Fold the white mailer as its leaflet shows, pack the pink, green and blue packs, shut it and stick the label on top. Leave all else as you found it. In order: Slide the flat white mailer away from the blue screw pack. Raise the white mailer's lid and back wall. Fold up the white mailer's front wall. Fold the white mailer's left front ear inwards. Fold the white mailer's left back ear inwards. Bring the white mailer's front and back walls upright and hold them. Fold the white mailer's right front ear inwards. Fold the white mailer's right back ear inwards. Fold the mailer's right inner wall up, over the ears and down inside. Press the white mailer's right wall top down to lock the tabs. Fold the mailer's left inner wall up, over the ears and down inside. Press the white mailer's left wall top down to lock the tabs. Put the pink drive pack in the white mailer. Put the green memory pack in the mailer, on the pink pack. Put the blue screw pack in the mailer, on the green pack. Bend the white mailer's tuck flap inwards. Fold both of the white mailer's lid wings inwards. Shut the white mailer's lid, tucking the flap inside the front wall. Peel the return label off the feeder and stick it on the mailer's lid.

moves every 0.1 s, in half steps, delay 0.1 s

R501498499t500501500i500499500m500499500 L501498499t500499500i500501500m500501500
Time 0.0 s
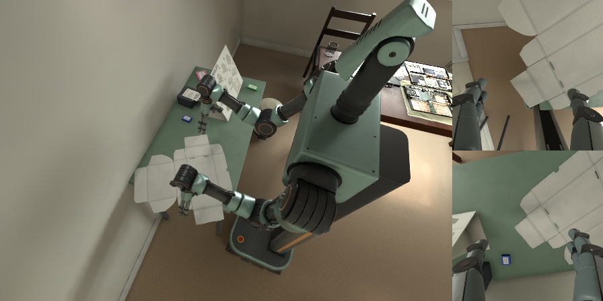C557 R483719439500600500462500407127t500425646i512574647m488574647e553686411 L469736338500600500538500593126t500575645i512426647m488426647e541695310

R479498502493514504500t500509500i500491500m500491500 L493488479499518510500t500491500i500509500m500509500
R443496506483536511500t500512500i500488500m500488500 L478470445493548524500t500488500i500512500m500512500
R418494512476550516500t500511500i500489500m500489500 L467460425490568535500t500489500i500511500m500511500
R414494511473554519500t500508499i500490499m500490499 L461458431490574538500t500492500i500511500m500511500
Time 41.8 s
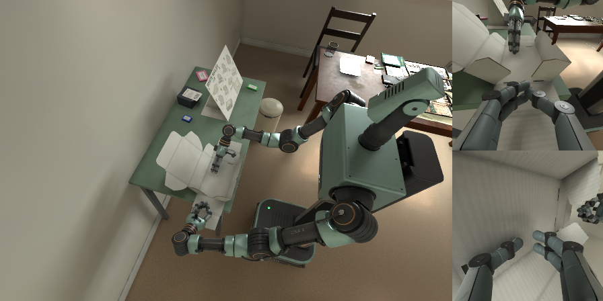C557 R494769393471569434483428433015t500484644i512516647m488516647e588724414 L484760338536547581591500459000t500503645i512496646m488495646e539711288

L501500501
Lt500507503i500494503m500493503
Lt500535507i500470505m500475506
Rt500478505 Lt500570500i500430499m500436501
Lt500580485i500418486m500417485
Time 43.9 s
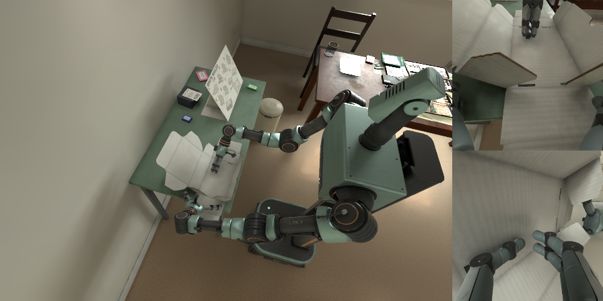C557 R494770393471569434483428433012t500488643i512516647m488516647e588724414 L479771354528564571593500463126t500601626i512399629m488398629e536707300

L535496518513504496500
Rt500470507 L544492498518506493500
Rt500469507 L551492488521506490500
L551492485521506490500
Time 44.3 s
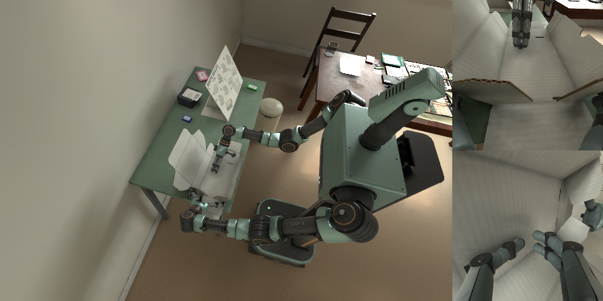C557 R494770393471569434483428433012t500487643i512516647m488516647e588724414 L487770357532556577592500461126t500601626i512398629m488398629e542713300

Rt500468507 L535494490516506493500
Rt500468506 L516498496508504497500i500499499
Rt500468506
Rt500467506 L501500501
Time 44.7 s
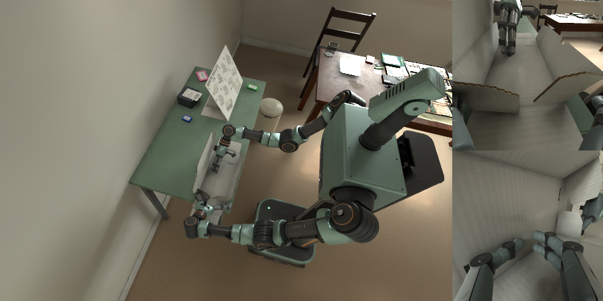C557 R494770393471569434483428433013t500487643i512516647m488516647e588724414 L493769355536547581591500459126t500601626i512397628m488398629e546717297

hold
L507502504500494500500
Rt500466506 L514504508500488500500
L517506511499484501500
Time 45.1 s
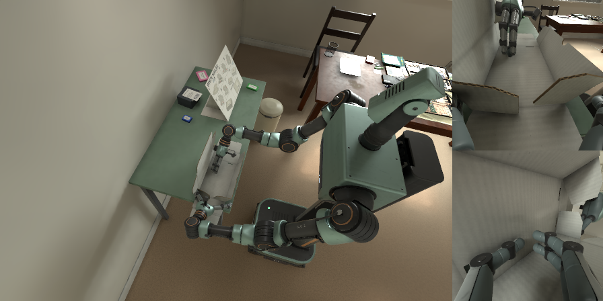C557 R494770393471569434482428433013t500487643i512516647m488516647e588724414 L493769356534547582593500462126t500601626i512397628m488398629e547718296

Rt500465506 L516506513500482500500i500501501
L511504511500486500500
Li500502502
Rt500464506 Li500504503
